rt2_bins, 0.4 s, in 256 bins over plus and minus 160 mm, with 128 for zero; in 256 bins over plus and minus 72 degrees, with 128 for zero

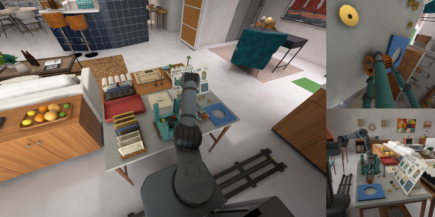R 489 -423 45, -7 -67 -74, 82 -47 34, 67. Base. Camera 13 139 853, 62 -25 -74, -37 -93 0

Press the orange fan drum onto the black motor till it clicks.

0 128 128 130 129 128 128 136 128 128 128
